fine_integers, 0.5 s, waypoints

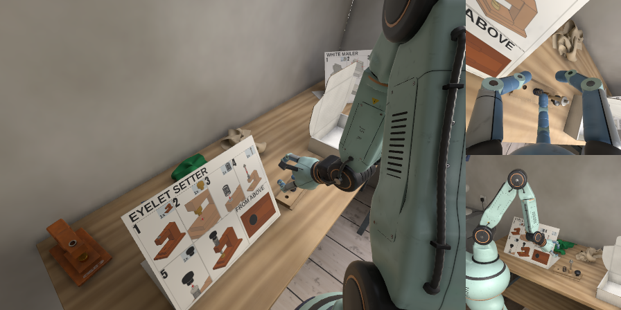R 327 -298 972, 70 -22 -68, 3 -94 34, 46, tips 0 -31 146, 27 16 147, -27 15 147. Base. Camera 78 218 1503, 53 -56 -64, -72 -69 1
32721,-29787,97193,26203,2277,10540,4580,0,-3081,14637,2690,1555,14672,-2666,1547,14693,0,0,0

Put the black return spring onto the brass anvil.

30866,-36167,89433,24991,-93,10251,4593,0,-3102,14718,2672,1534,14672,-2673,1554,14688,1,-8,1
